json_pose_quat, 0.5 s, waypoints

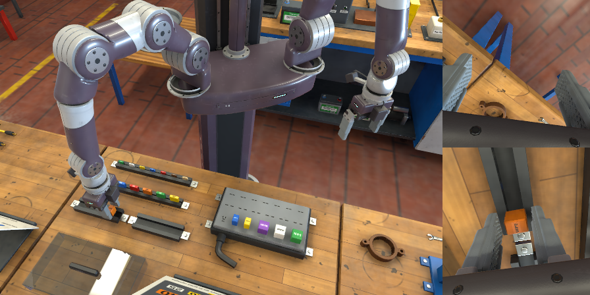R 258 -494 41, -1 0 -100, -83 56 1, 35. L 318 251 216, 0 0 -100, 0 100 0, 94. Base. Camera 816 -319 855, -64 20 -74, 29 96 0
{"right": {"position": [0.258, -0.494, 0.041], "rotation": [0.001, 0.471, -0.882, -0.003], "gripper": 0.035}, "left": {"position": [0.318, 0.251, 0.216], "rotation": [0.001, 0.000, -1.000, 0.000], "gripper": 0.094}, "base": [0.000, 0.000, 0.000]}

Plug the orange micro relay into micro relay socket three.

{"right": {"position": [0.257, -0.494, 0.041], "rotation": [0.001, 0.471, -0.882, 0.001], "gripper": 0.002}}
